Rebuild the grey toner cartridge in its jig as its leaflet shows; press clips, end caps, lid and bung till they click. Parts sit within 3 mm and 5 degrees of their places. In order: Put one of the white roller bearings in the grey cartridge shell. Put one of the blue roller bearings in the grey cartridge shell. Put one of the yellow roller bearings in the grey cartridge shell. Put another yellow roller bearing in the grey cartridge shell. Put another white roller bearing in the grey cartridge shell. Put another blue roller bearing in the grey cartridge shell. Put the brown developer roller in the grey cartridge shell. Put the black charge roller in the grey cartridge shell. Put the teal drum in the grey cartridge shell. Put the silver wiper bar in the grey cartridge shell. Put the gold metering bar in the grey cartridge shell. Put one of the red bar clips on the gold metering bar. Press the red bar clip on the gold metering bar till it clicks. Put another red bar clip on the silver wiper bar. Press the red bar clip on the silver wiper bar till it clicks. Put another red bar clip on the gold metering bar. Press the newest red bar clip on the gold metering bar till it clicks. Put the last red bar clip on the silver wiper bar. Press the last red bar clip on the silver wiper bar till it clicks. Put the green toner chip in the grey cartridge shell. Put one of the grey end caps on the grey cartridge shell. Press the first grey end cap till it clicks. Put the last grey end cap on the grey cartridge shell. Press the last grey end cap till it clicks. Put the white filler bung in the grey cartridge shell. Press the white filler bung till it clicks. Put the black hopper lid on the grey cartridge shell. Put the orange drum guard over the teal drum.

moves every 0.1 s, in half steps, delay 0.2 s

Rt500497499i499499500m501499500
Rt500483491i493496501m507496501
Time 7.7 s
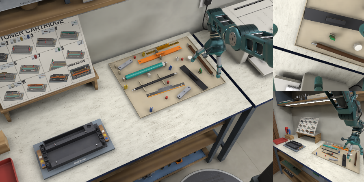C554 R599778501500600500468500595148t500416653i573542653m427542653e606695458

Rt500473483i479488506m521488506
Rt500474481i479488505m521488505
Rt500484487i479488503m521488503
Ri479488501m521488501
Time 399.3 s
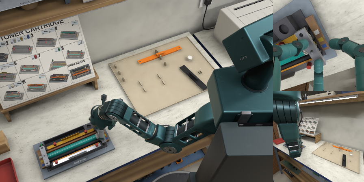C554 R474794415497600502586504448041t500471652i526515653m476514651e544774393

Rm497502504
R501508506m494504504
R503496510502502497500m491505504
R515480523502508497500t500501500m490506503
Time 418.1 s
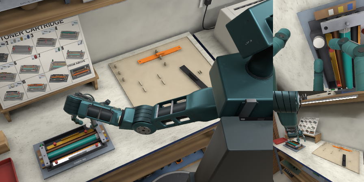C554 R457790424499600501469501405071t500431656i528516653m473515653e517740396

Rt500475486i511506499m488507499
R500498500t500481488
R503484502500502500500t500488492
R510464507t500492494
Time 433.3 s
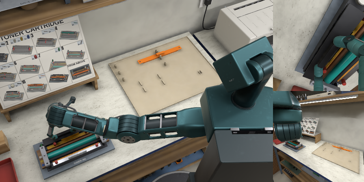C554 R430794415499600505542505409115t500385632i534519653m463522653e502750392

R500506500
hold
hold
hold
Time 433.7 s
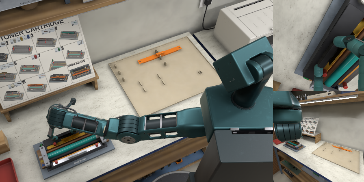C554 R430796415499600505542505409115t500385632i534519653m463522653e503751392

R500506500
R500512500
R500520500i499500500m505497500
R500528500m508495500
R502534501501500498500m512493500
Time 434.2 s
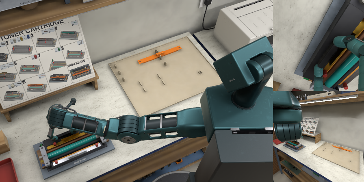C554 R430796415499600505542505409115t500385632i534519652m463522652e502751392

R502540501i497498501m514492500
Ri495497502
Ri493496502
hold
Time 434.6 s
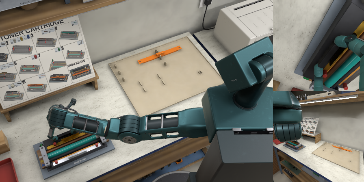C554 R429797415497600504543505410115t500385632i536521652m464521652e503751392

hold
R503534502
R503526502i497498499m504498499
R503516502i496497498m506496497
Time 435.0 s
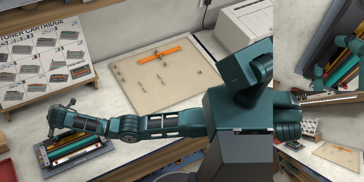C554 R429797415498600504543505410115t500385632i535520653m464521653e502750392

R503504500i494497497m508495497
R503496500i493496497m511493496
R503490500i491495497m514492496
R502488501i490494498m517490496
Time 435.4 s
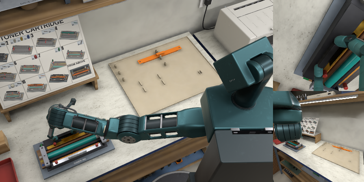C554 R430797415499600504542504410115t500385632i535520652m463521652e503751392

R502490501
hold
hold
Ri511506500m492505500
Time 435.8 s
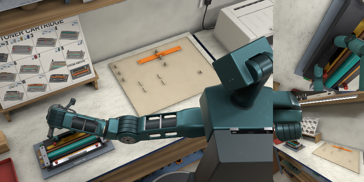C554 R430796415499600505542505409115t500385632i535520652m464521652e503751392

Ri515509499m487507499
Ri515509499m485509499
Ri505503499m493504499
Ri496498500m503498500
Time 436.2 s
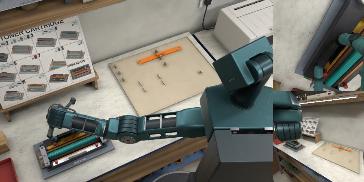C554 R430795416499600505542505409129t500385632i545526652m456526652e502751392

Ri493496501m507496501
hold
hold
Rm502499500
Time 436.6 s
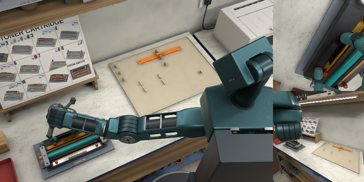C554 R430795416499600505542505409128t500385632i544525652m456526652e502751392

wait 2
R500488500
R507474500
R532460501
R562458500500502500500
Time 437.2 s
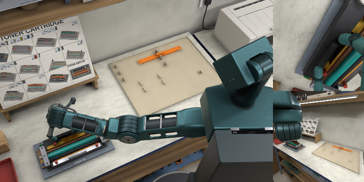C554 R430795416499600505542505409125t500385632i542524653m458524653e502750392

R590470489500504500500
R609486475498504499500
R618492477502504501500
R622490492505504504500
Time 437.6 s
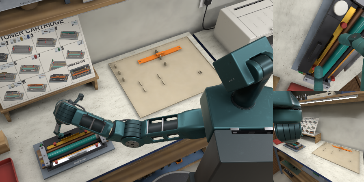C554 R438787415498600505541506409125t500385632i542524653m458524653e508761391

R617486526513504509500
R605480564518504516500
R595480586518508513500
R592486594515512506500
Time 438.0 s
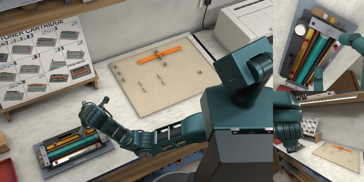C554 R466784413493599510538512408124t500385632i542524653m458524653e521778389

R590494597510514503500
R588500601507516500500
R585504601504518498500
R583508600501518496500
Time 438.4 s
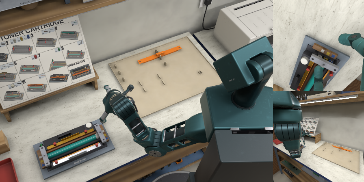C554 R486781432486597521529525408124t500385632i542524653m458524653e532786396

R582512601496520495500
R580514605492522494500
R577518605489524495500
R574520606486528495500
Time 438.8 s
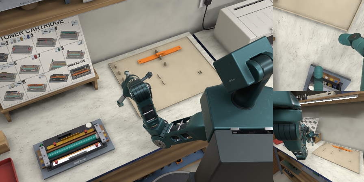C554 R505782453491597523517524404124t500385632i542524653m458524653e540789408

R570520608481532496500
R568520611478534496500
R560516615482532497500
R546508620488530499500
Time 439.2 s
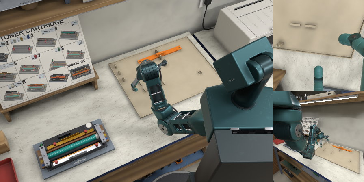C554 R521787475498599512498512401124t500385632i542524653m458524653e547786423

R537502623496530499500
R532498627500528500500
R529500627502526501500
R529502627502526501500
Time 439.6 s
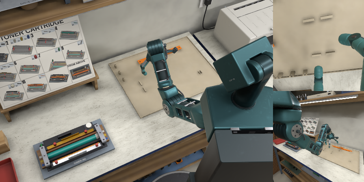C554 R533789500501600501475501403124t500385632i542524653m458524653e552777440

R527510613503526500500
R523518598504522501500
R519526583504520501500
R513532557504516501500
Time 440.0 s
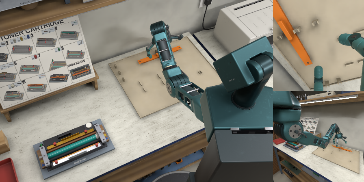C554 R541790526500600499457499410124t500385632i542524653m458524653e554761455

R505534531503512500500
R499522514503506500500
hold
hold
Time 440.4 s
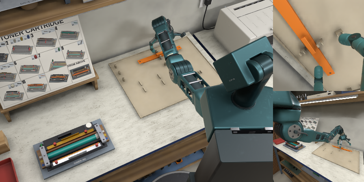C554 R545796538500600499447499415124t500385632i542524653m458524653e556748462

hold
hold
Rt500500501i505503500m504498500
Rt500512511i516510500
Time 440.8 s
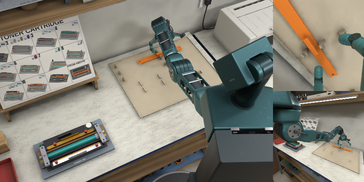C554 R545798539500600500445500416124t500385632i542524653m458524653e556748462

Rt500526519i519511499
Rt500521515i520512497
Rt500528513i520512494
Rt500523509i520511493
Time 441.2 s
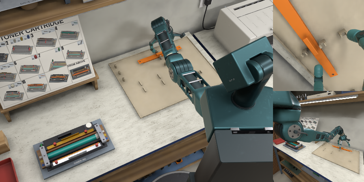C554 R544798539500600500445500416123t500402646i558533653m461522653e556748462

Rt500520506i519511492
Rt500514502i514508493
Rt500510500i511507494
Rt500509499i509505495
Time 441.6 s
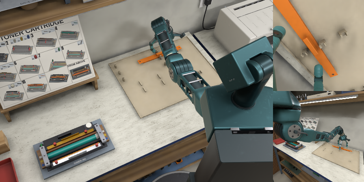C554 R544798539500600500445500416123t500429657i581547645m462522653e556748462

Rt500510499i507504496
Rt500510499i506504496
Rt500510498i506503496
Rt500508498i506503496
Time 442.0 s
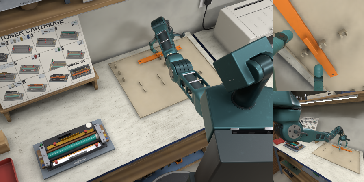C554 R544798539500600500445500416122t500443656i592553639m462522653e556748462

Rt500508498
Rt500506498
hold
hold
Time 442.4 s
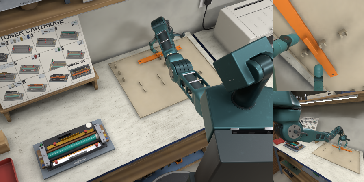C554 R544798539500600500445500416120t500454654i599557634m462522653e556748462

R500510500
R500520500
R502528501
R502530501499500502500
R500526500
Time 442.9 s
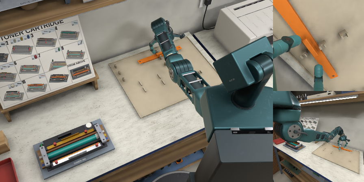C554 R544800539500600500445500416118t500456652i599557634m462522653e556748462

R500516500
R500508500
hold
hold
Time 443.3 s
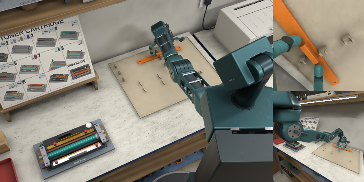C554 R545805539499600500445499416118t500456652i599557634m462522653e556748462

hold
Rt500503500m510494500
Rt500511500
hold
hold
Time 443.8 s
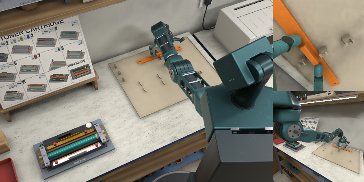C554 R545805539499600500445500416118t500457652i599557634m462522653e556748462

Rt500512497m505497499
Rt500516494m508495498
Rt500518493m511494497
Rt500518492m515491495
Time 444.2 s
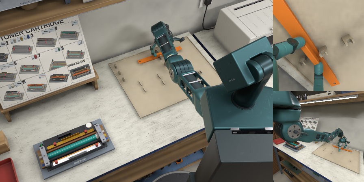C554 R545805539499600500445500416108t500464653i599557634m468518653e556748462

Rt500519492m519489494
hold
hold
R500498500
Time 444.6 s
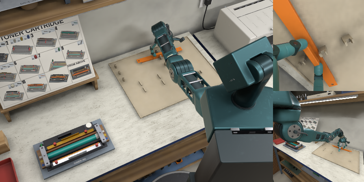C554 R545805539499600500446499416106t500469651i599557634m466520653e556748462

R500490500e498488499
R500478500e498476499
R499466502501500498500e498464499
R498456499e498462499
R500446500e498458499
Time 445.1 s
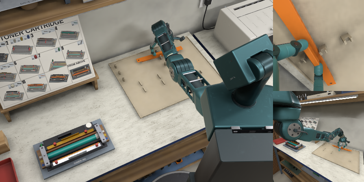C554 R545803539499600500445499416106t500471650i599557634m465520654e556746462

R501452498e500458500
R500456500e500456500
R500458500e500458500
R500460500e500460500
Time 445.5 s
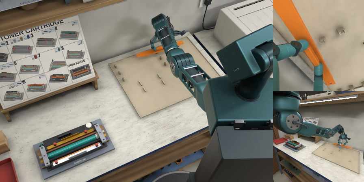C554 R545793539500600500446500416106t500471650i599557634m465520654e556737462

R501460498e500460500
R500458500e500456500
R500456500e500456500
R500456500e500456500
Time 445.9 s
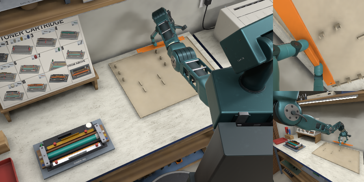C554 R545784539500600500445500416106t500471650i599557634m465520654e556729462

R500458500e500458500
R500460500e500460500
R500460500e500460500
R500460500e500460500
